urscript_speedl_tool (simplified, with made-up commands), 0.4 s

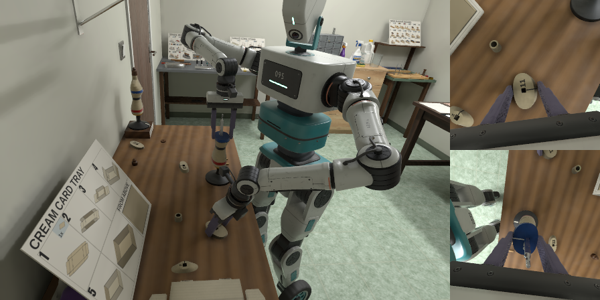R 20 465 960, 0 100 0, -99 0 -13, 57. L 17 649 661, -28 92 28, 70 0 72, 60. Base. Camera 667, 3 48 88, 100 -7 0

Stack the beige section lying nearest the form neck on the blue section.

right: speedl(in_tool([0.000, 0.000, 0.002, 0.00, 0.00, 0.00]), a=5)
right: rq_move(104)
left: speedl(in_tool([0.000, 0.000, 0.000, 0.00, -0.01, 0.00]), a=5)
left: rq_move(170)
set_base([0.000, 0.000, 0.000])
